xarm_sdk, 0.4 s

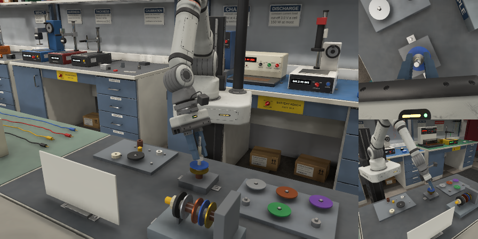R 637 90 97, 25 34 -91, 80 -59 0, 20. Base. Camera 1400 225 466, -92 -23 -32, -25 97 0
arm.set_servo_cartesian([636.9, 90.3, 97.0, -179.9, -24.7, 53.5])
arm.set_gripper_position(154)
base.move(0.0, 0.0, 0.0)

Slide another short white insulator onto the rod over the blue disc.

arm.set_servo_cartesian([636.7, 89.5, 80.6, -179.9, -24.7, 53.5])
arm.set_gripper_position(119)
base.move(-0.2, 0.0, 0.0)
